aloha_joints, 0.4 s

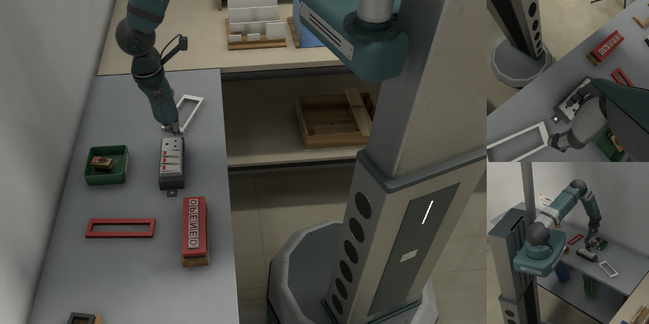R joints -72 65 86 35 -96, 243 453 106, 56 -22 -80, -80 10 -59, 41, tips 16 8 124, 15 85 125, 6 43 74. Torso joints 842. Base. Camera -585 604 779, 65 -26 -71, -39 -92 -2
[-1.259, 1.142, 1.505, 0.612, -1.671, 0.43, 0.016, 0.008, 0.124, 0.015, 0.085, 0.125, 0.006, 0.043, 0.074, 0.842, 0.000, 0.000, 0.000]

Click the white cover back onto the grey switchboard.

[-1.162, 1.074, 1.669, 0.285, -1.154, 0.45, 0.015, 0.007, 0.124, 0.015, 0.087, 0.125, 0.006, 0.043, 0.073, 0.842, 0.000, 0.000, 0.000]
